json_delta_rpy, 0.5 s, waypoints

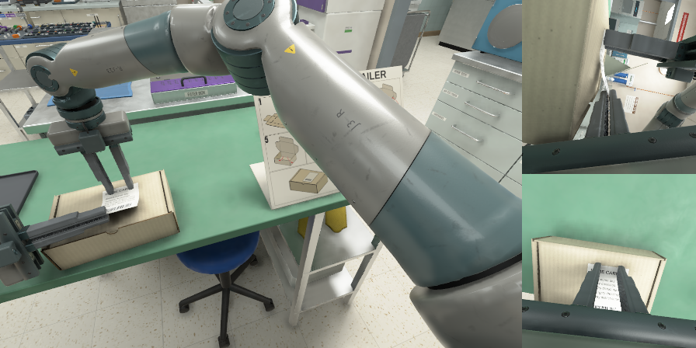R 641 153 86, 0 0 -100, 10 -100 0, 31. L 538 173 102, 21 -98 -4, 34 3 94, 4. Base. Camera 134 -24 487, 72 -24 -65, -31 -95 0

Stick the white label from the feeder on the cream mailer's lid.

{"right": {"position": {"x": 0.0, "y": 0.3, "z": -5.1}, "rotation": {"roll": -0.1, "pitch": 0.2, "yaw": 0.0}}, "left": {"position": {"x": -26.4, "y": -0.4, "z": 0.1}, "rotation": {"roll": 1.1, "pitch": -3.9, "yaw": 1.4}, "grip": 0.07}}
